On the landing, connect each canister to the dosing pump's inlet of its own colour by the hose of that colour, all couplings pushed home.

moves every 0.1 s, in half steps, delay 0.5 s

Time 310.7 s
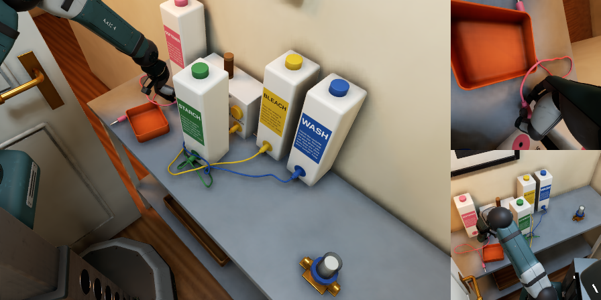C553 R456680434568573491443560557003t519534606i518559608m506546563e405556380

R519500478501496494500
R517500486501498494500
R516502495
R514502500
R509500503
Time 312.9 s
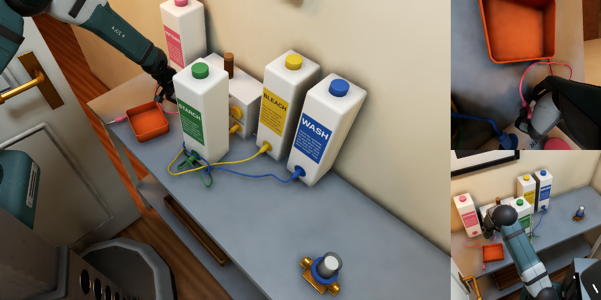C553 R467680429573568496445563554003t519534606i518559608m506546563e410556377

hold
hold
R501498502t499507497i502489493
R505498504500500500500
R509500506
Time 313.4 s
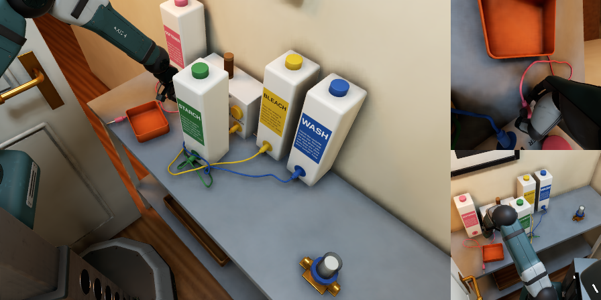C553 R468680430573568496444563554003t519534606i518559608m506546563e410557377

R510500508t500509496i503488492
R511498510t500511495i503486491
R508498509t500514493i502484489
R508500509t500516492i500483488
R508500509t501518490i503481486
Rt501520489i503479485
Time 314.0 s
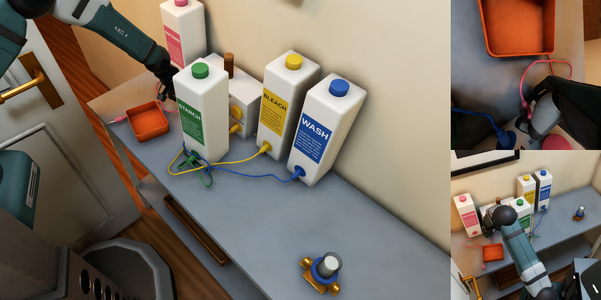C553 R469680431573568496444564554003t519534606i518559608m506546563e411558377

R507498507
hold
hold
R505498504
R501498502t500514493i502485490
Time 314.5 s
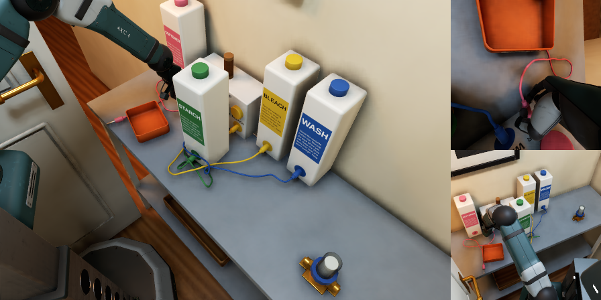C553 R471680432573568496444564554003t519534605i519558607m506546563e411559378

Rt500505498i501494497
R501498502t500499500i500501500
Rt500496501i499503500
Rt499494501i499504499
Rt498494500i498506499m500499505
Rt498497500i498505500m500499506
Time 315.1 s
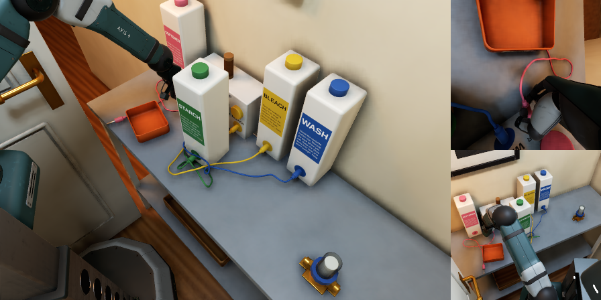C553 R471680432574568496445564554003t519534605i519558607m506546563e411559378

Rm500500506
R499500498i500501501m500500506
R493500493499504503500m500499505
R484498486499510506500t500504500i500497500m500499505
R480498484498512508500t500504499i500496498m500499502
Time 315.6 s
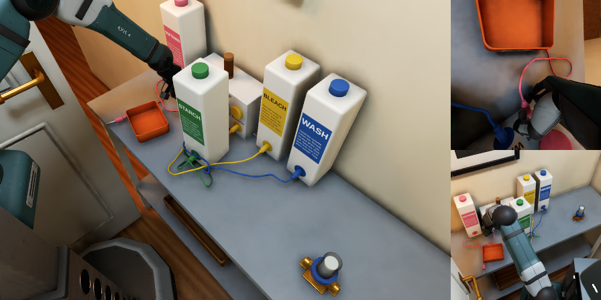C553 R471680432574568496445564554011t519528606i519563607m506545563e411559378

R481500486498510508500t500503500i500497500m500500501
R489500490499506506500t501505498i501494498m500500499
Rt500500501i500499501m500500501
Rt501504498i501495498m500500499
Rt500501501i500497501m500500501
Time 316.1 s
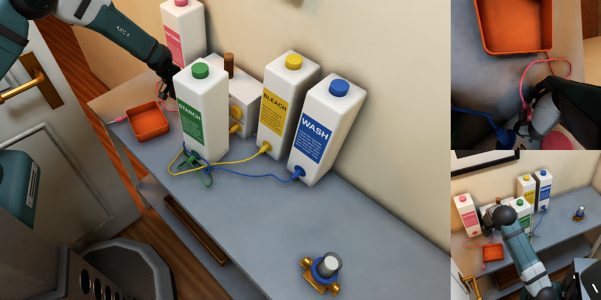C553 R469680431572569493445563555012t517528606i518566608m506544573e411558377

Rt500503501i500496501
Rt499502501i500497501
R500500500500500500500t500503501i501496501
Rt500503500i501495500
Rt500503500i500495500
